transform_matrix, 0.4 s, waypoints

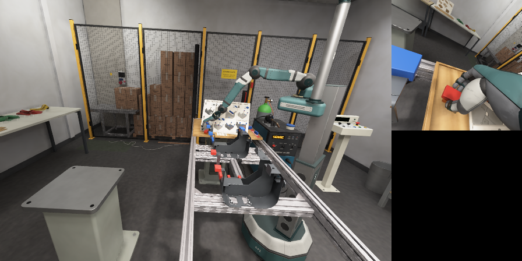R 618 355 41, -5 13 -99, 94 34 -1, 35, tips 15 22 124, 21 72 126, 4 72 125. Base. Camera -320 1325 517, 70 -63 -34, -65 -75 5
matrix: -0.340 0.939 -0.055 0.618 0.930 0.345 0.125 0.355 0.137 -0.008 -0.991 0.041; gripper: 0.035; thumb: 0.015 0.022 0.124; index: 0.021 0.072 0.126; middle: 0.004 0.072 0.125
base: 0.000 0.000 0.000

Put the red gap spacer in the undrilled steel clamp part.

matrix: -0.456 0.890 -0.026 0.618 0.889 0.456 0.043 0.355 0.050 -0.004 -0.999 0.041; gripper: 0.036
